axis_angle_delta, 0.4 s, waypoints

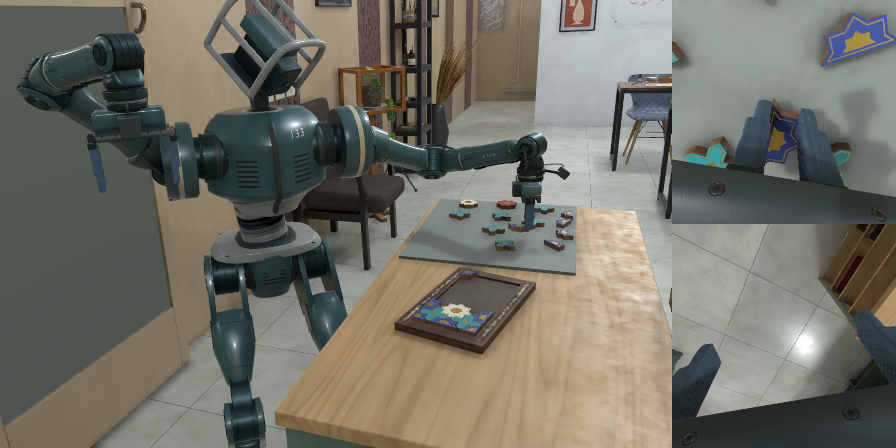R 412 -290 1153, 0 0 -100, 0 100 0, 110. L 191 662 860, 1 2 -100, 85 -53 -1, 22. Base. Camera 1427 -256 1384, -90 28 -32, 31 95 -5

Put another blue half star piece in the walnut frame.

right position: 0.0 0.0 0.0
left position: 6.9 -12.1 1.8; rotation: -0.03 -0.04 1.00 25.8; gripper: 0.0
base: 0.0 0.0 0.0
